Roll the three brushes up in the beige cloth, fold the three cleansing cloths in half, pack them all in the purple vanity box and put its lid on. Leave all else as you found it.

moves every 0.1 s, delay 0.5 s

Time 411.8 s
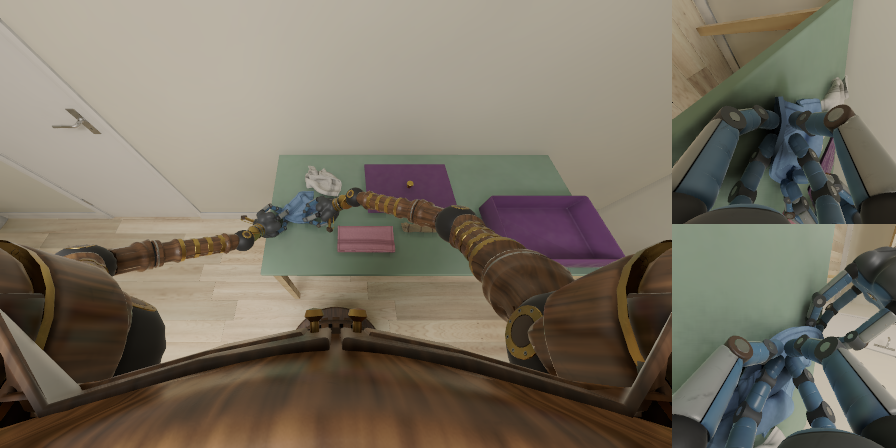C563 R465738383421562500456444570009t500486679i514500678m500514679r488500678e585640321 L433739389533558575451442566025t500522678i522500678m500478678r478500678e356625285 E500562

L496500501500503500500t500492495i488500493m500512493r512500493
L498499500t500499500i499500500m500501500r501500500
L499498500500501500500t500495499i493500497m500508497r507499497
L500499500t500490495i486501492m498515492r514498492
Lt500487493i482500489m499519488r518499489
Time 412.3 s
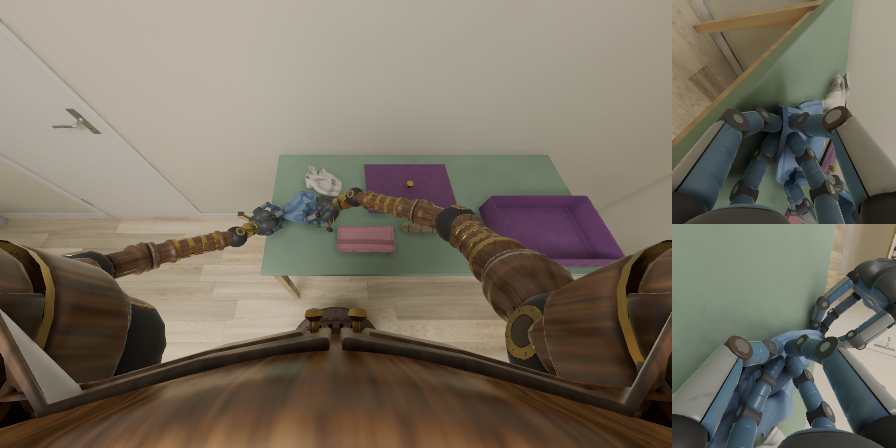C563 R465738383421562500456444570009t500486679i514500678m500514679r488500678e585640321 L430739391539558572457442569018t500520678i518500677m500482678r482500678e355626282 E500562

Lt500491495i487501492m498514492r513498492
Lt500494497i491501495m497509495r509497495
Lt500496498i493501497m497507497r506497497
Lt500497499i495501498m497505498r505497498
Lt500498499i497501498m498504498r503497499
